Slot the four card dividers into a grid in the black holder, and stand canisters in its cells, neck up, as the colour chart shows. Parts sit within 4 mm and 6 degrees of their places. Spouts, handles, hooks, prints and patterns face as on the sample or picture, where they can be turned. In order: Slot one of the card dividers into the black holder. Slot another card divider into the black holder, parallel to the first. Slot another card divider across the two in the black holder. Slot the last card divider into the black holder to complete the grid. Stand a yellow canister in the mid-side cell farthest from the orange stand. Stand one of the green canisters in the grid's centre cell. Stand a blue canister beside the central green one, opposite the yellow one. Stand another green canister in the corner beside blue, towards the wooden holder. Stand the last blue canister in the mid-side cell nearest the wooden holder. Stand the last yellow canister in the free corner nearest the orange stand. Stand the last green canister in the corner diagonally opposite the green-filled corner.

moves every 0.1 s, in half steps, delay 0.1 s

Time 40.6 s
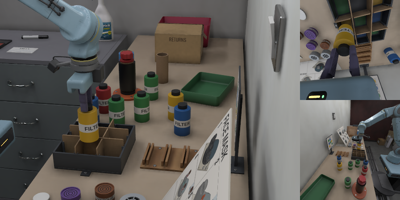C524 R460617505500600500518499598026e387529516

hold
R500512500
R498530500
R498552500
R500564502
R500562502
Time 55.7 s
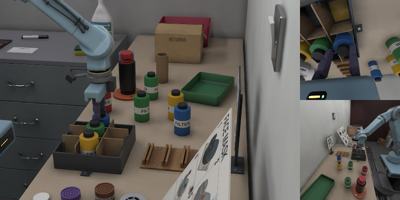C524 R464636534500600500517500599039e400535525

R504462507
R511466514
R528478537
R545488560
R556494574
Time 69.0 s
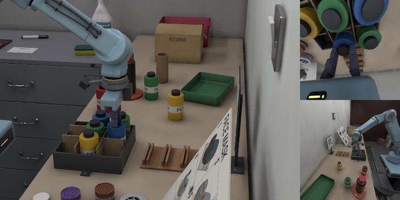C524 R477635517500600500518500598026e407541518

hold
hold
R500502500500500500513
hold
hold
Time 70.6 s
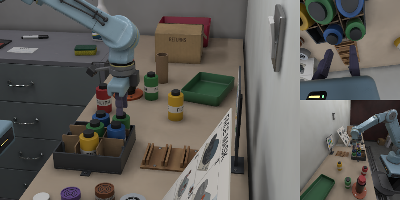C524 R482628526500600500518500598039e408540522

R561498579
R564500583
R562502583
R561500581
R561500581
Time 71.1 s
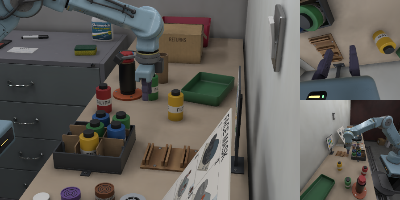C524 R501627550499600499518501598039e423555536

R563502579
R556502572
R544502556
R536502546
R533504540
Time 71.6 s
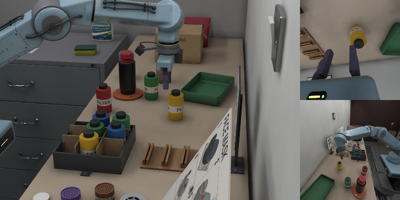C524 R513627566499600499518501598039e433571546

R528510535
R522516528
R514514518
R506508509
hold
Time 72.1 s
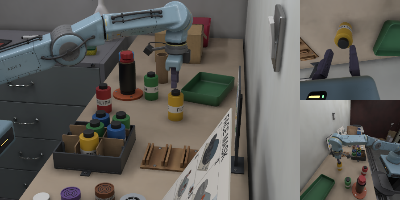C524 R519630574500600499518501598039e441593555

hold
R502516500
R504530499
R503534495
R501530494
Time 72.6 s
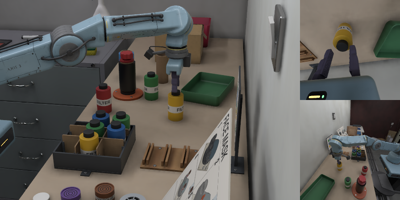C524 R519636574499600499518501598039e441592554

R499516494
hold
R500500500
hold
R500502500500498500460
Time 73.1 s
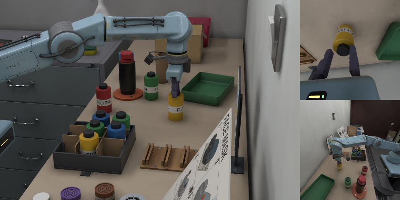C524 R519638573500600500518501598039e440590553

hold
hold
hold
hold
hold
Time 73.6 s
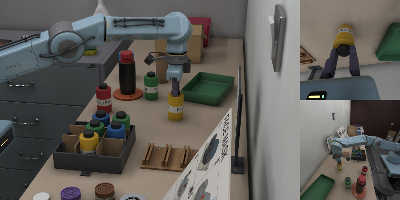C524 R519638573500600500517500599027e440589553

R500496500
R498484498
R493464497
R486434493
R482410489
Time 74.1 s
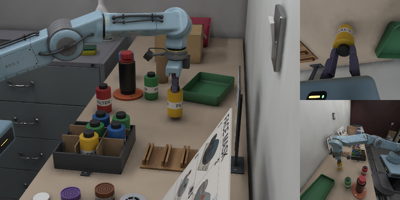C524 R518633572500600500517500599026e440588553

R477398488
R475402489
R471432486
R468460482
R463476481
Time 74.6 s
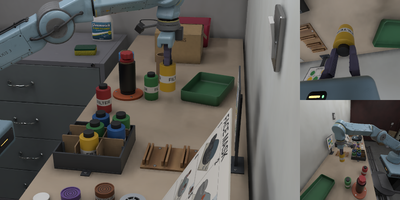C524 R512610569500600500517500599026e435575551

R463480481
R452486475e452426465
R443494471
R432498465
R421500461
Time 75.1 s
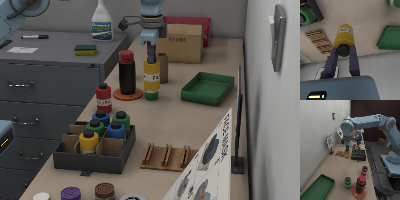C524 R499607562500600500517500599026e422554543

R409500453
R406498450
R406498452
R404500450
R406500450
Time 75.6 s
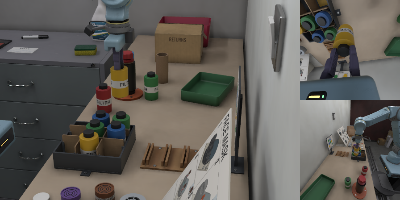C524 R475607549500600500517500599026e400534534

R408500451
R411504453
R425522460
R447542472
R475548487
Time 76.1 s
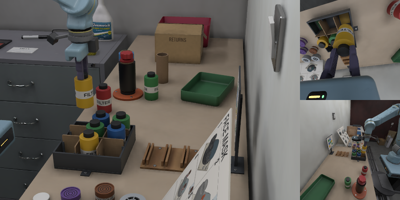C524 R452610537500600500517500599026e379525531

R493540495
R502522500
R500506500
hold
hold
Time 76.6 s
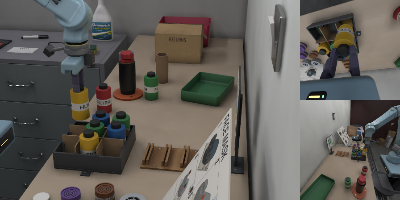C524 R450617536500600500517500599026e380525530

R500512502
R500530502
R500552502
R500564500
R500562500
